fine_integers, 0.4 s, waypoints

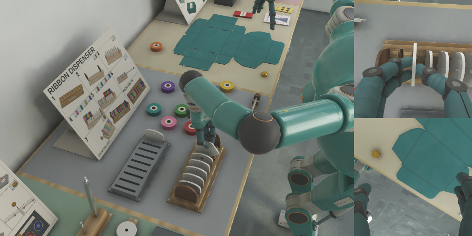R 379 -401 983, 0 0 -100, 57 -82 -1, 126, tips 0 -75 146, 12 74 147, -12 74 147. L 448 273 877, -25 1 -97, 6 100 -1, 0, tips 0 10 145, 12 -7 146, -12 -7 146. Base. Camera 284 1079 1750, 23 -69 -68, -95 -31 -1
37942,-40145,98324,-29919,-9412,20,12610,0,-7489,14558,1151,7365,14673,-1152,7366,14673,44764,27344,87687,-916,-28855,28,0,0,1014,14489,1151,-677,14606,-1152,-662,14593,0,0,0

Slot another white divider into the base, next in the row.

37947,-40147,98323,-29921,-9412,21,12610,0,-7487,14559,1151,7360,14675,-1152,7360,14675,44670,27358,87545,-941,-29381,61,0,0,-412,13761,1151,388,14112,-1151,278,14164,0,0,0
